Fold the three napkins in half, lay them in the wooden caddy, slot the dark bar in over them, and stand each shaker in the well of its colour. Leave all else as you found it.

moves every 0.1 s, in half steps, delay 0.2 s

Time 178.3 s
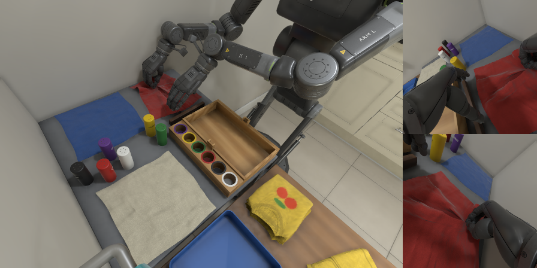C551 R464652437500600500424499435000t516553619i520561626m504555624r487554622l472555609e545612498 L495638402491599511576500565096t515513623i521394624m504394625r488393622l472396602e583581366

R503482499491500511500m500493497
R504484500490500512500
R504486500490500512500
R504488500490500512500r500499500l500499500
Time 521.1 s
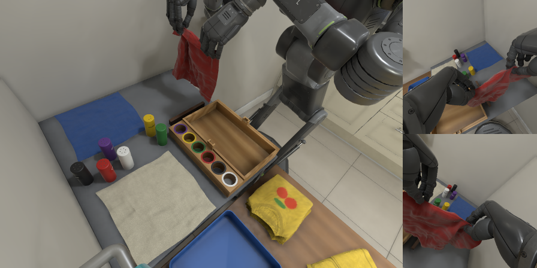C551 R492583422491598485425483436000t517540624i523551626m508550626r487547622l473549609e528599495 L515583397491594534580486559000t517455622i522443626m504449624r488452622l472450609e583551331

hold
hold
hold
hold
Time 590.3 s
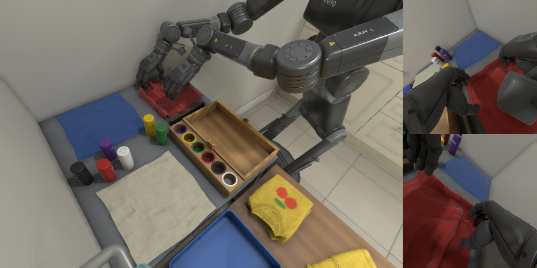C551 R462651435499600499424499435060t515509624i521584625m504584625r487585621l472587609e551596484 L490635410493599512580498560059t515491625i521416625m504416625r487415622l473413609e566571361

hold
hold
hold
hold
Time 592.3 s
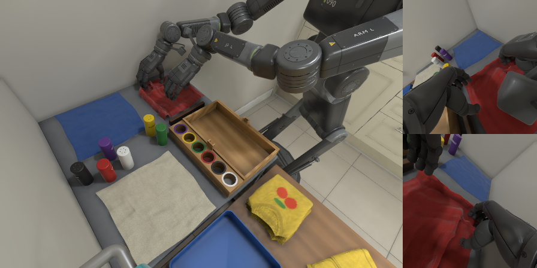C551 R462651435499600499424499435060t515509624i521584625m504584625r487585621l472587609e551596484 L490635410493599512580498560059t515491625i521416625m504416625r487415622l473413609e566571361

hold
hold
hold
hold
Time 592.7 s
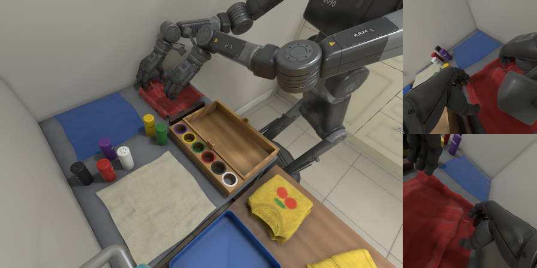C551 R462651435499600499424499435060t515509624i521584625m504584625r487585621l472587609e551596484 L490635410493599512580498560059t515491625i521416625m504416625r487415622l473413609e566571361

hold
R503500499
R503504499
R504508498
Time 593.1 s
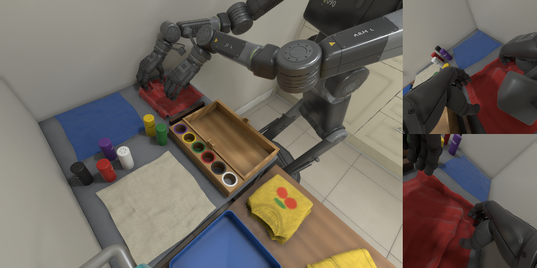C551 R462651435499600499424499435060t515509624i521584625m504584625r487585621l472587609e551596484 L490635410493599512580498560059t515491625i521416625m504416625r487415622l473413609e566571361

R502508497
R501506498
R503506499
Rt501501500
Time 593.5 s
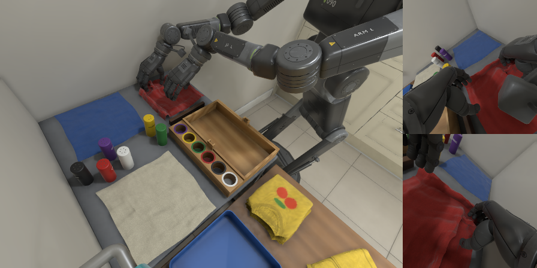C551 R462652435499600499424499435060t515508624i521584625m504584625r487585621l472587609e551596483 L490635410493599512580498560059t515491625i521416625m504416625r487415622l473413609e566571361

Rt501502500
hold
hold
Rt500503500m499502501
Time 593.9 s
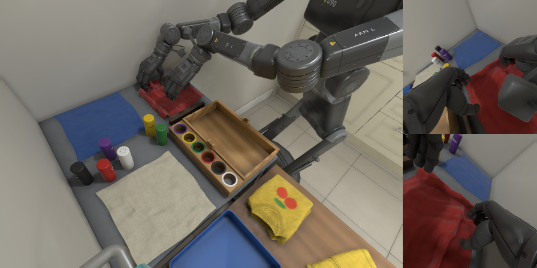C551 R462652435499600499424499435060t515508624i521584625m504584625r487585621l472587609e551596483 L490635410493599512580498560059t515491625i521416625m504416625r487415622l473413609e566571361

hold
hold
Rt501503500
Rt501504500
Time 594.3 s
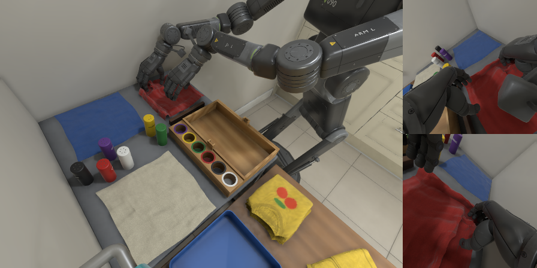C551 R462652435499600499424498435060t515508624i521584625m504584625r487585621l472587609e551596483 L490635410493599512580498560059t515491625i521416625m504416625r487415622l473413609e566571361

R503508499
hold
Rm500503501
Rt501505500
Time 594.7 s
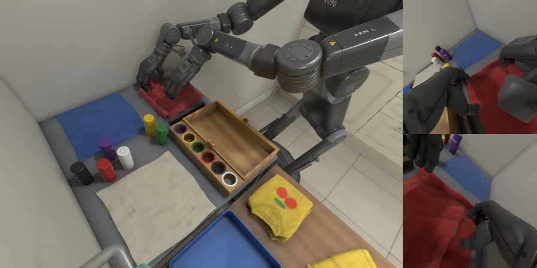C551 R462652435499600499424498435060t515508624i521584625m504583625r487585621l472587609e551596483 L490635410493599512580498560059t515491625i521416625m504416625r487415622l473413609e566571361

hold
hold
Rt501506500
hold
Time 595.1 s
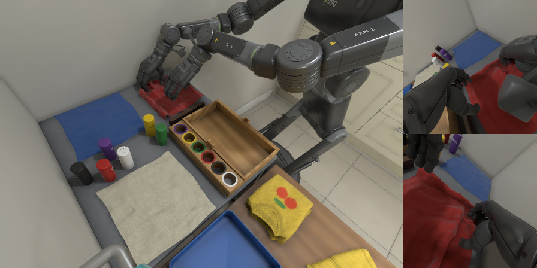C551 R462652435499600499424498435060t515508624i521584625m504583625r487585621l472587609e550596483 L490635410493599512580498560059t515491625i521416625m504416625r487415622l473413609e566571361

Rm499504501
hold
Rt501507501
hold
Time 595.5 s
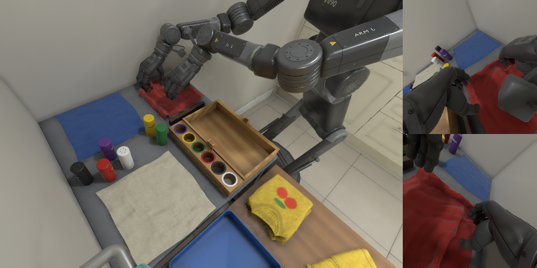C551 R462652435499600499424498435060t515508624i521584625m504584625r487585621l472587609e550596483 L490635410493599512580498560059t515491625i521416625m504416625r487415622l473413609e566571361

Rm499504501
hold
Rt501503500i500498500m500501500r500496500l500497500
Rt501506500i500496500m500498500r500493500l500494500
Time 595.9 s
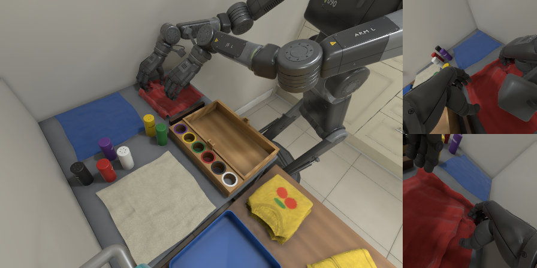C551 R462652435499600499424499435060t515508625i521584625m504584625r487585621l472587609e550596483 L490635410493599512580498560059t515491625i521416625m504416625r487415622l473413609e566571361

Rt501511499i499494500m500497500
R504508500m500497500l500497500
Rt500510499m500497500r500498500l500498500
Ri500498500m500495500r500496500l500496500
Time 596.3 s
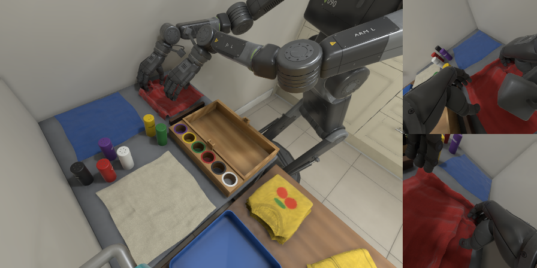C551 R462652435499600499424499435057t515509625i521579625m504583625r487579622l473581609e550596482 L490635410493599512580498560059t515491625i521416625m504416625r487415622l473413609e566571361

Rt500505500l500496500
Rt500504500r500496500l500497500
Rl500498500
Rt500503500
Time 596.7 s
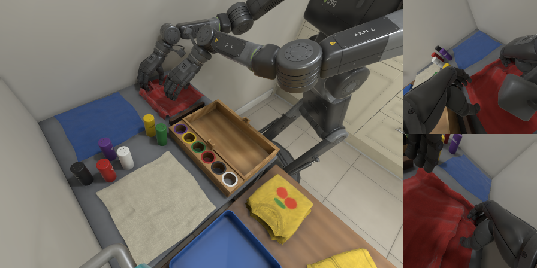C551 R462652435499600499424498435052t515511624i521577625m504581625r487575622l472577609e550596483 L490635410493599512580498560059t515491625i521416625m504416625r487415622l473413609e566571361

Rl500499500
Ri500501500
Rt500503500
Rt500502500
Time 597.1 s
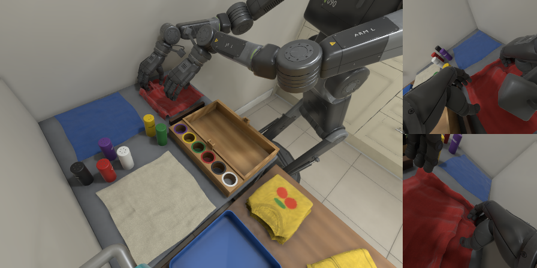C551 R462652435499600499424498435052t515511624i521576625m504580625r487573622l472575609e550596483 L490635410493599512580498560059t515491625i521416625m504416625r487415622l473413609e566571361

hold
hold
hold
hold
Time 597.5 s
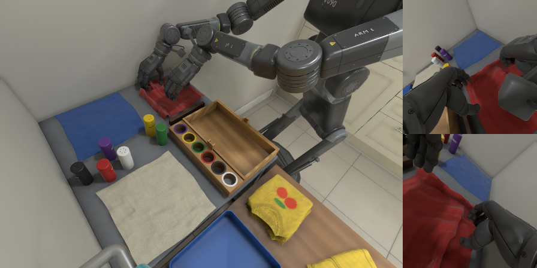C551 R462652435499600499424498435052t515511624i521577625m504580625r487573622l472575609e550596483 L490635410493599512580498560059t515491625i521416625m504416625r487415622l473413609e566571361

hold
hold
hold
hold
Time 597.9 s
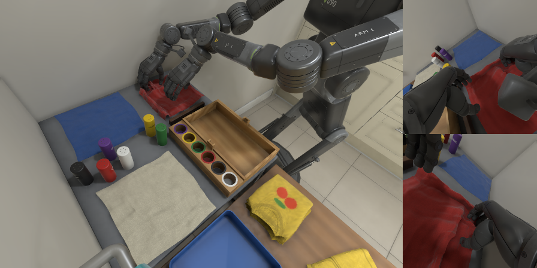C551 R462652435499600499424498435052t515511624i521577625m504580625r487573622l472575609e550596483 L490635410493599512580498560059t515491625i521416625m504416625r487415622l473413609e566571361

hold
hold
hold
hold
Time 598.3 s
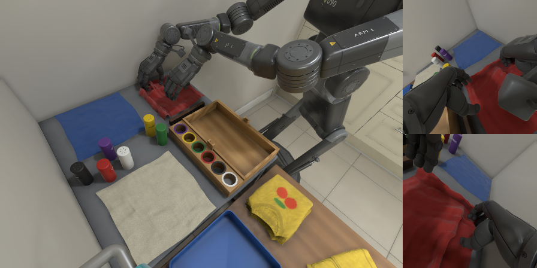C551 R462652435499600499424498435052t515511624i521577625m504580625r487573622l472575609e550596483 L490635410493599512580498560059t515491625i521416625m504416625r487415622l473413609e566571361

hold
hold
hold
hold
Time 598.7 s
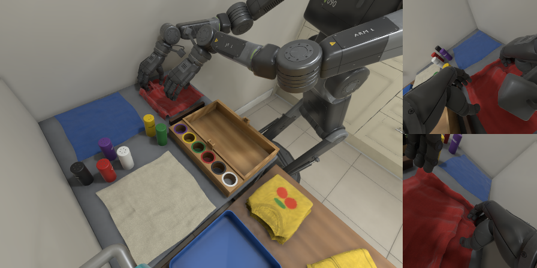C551 R462652435499600499424498435052t515511624i521577625m504580625r487573622l472575609e550596483 L490635410493599512580498560059t515491625i521416625m504416625r487415622l473413609e566571361

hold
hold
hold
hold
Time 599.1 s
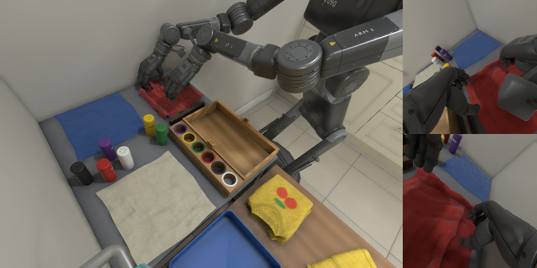C551 R462652435499600499424498435052t515511624i521577625m504580625r487573622l472575609e550596483 L490635410493599512580498560059t515491625i521416625m504416625r487415622l473413609e566571361

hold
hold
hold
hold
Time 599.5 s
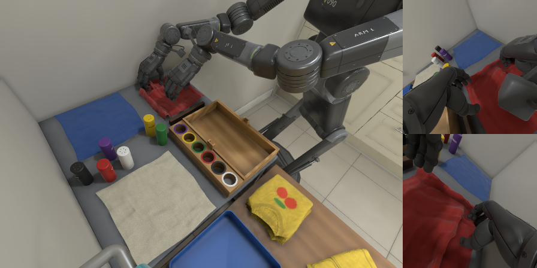C551 R462652435499600499424498435052t515511624i521577625m504580625r487573622l472575609e550596483 L490635410493599512580498560059t515491625i521416625m504416625r487415622l473413609e566571361

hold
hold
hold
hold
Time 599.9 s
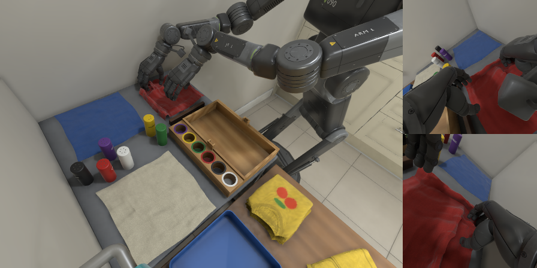C551 R462652435499600499424498435052t515511624i521577625m504580625r487573622l472575609e550596483 L490635410493599512580498560059t515491625i521416625m504416625r487415622l473413609e566571361

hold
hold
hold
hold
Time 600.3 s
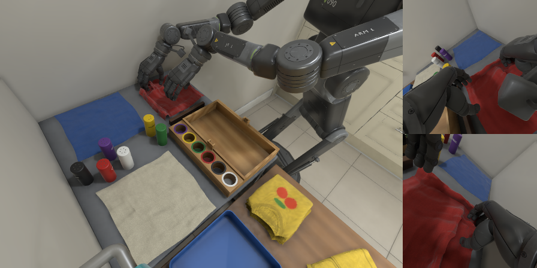C551 R462652435499600499424498435052t515511624i521577625m504580625r487573622l472575609e550596483 L490635410493599512580498560059t515491625i521416625m504416625r487415622l473413609e566571361

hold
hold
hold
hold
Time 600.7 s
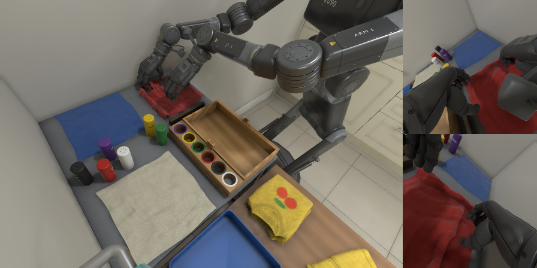C551 R462652435499600499424498435052t515511624i521577625m504580625r487573622l472575609e550596483 L490635410493599512580498560059t515491625i521416625m504416625r487415622l473413609e566571361

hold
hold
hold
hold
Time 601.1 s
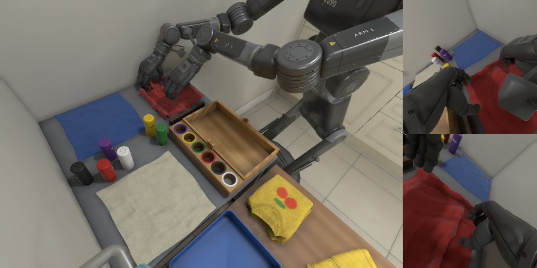C551 R462652435499600499424498435052t515511624i521577625m504580625r487573622l472575609e550596483 L490635410493599512580498560059t515491625i521416625m504416625r487415622l473413609e566571361

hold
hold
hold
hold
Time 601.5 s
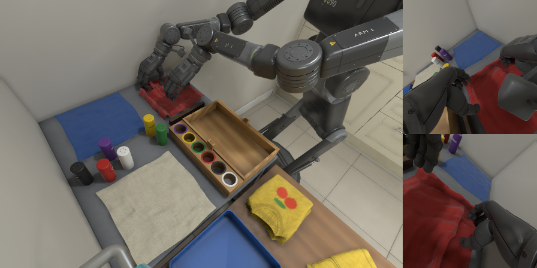C551 R462652435499600499424498435052t515511624i521577625m504580625r487573622l472575609e550596483 L490635410493599512580498560059t515491625i521416625m504416625r487415622l473413609e566571361

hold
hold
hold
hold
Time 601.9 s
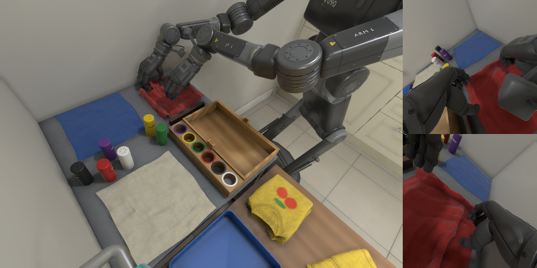C551 R462652435499600499424498435052t515511624i521577625m504580625r487573622l472575609e550596483 L490635410493599512580498560059t515491625i521416625m504416625r487415622l473413609e566571361

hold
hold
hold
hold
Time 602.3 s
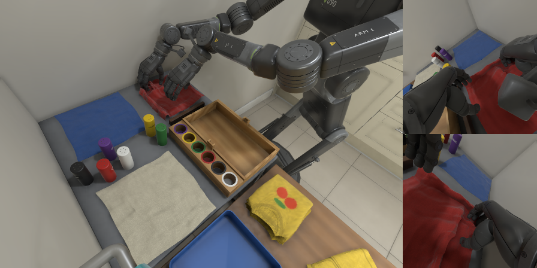C551 R462652435499600499424498435052t515511624i521577625m504580625r487573622l472575609e550596483 L490635410493599512580498560059t515491625i521416625m504416625r487415622l473413609e566571361

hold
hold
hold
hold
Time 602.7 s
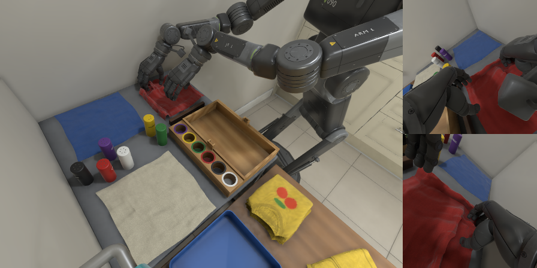C551 R462652435499600499424498435052t515511624i521577625m504580625r487573622l472575609e550596483 L490635410493599512580498560059t515491625i521416625m504416625r487415622l473413609e566571361

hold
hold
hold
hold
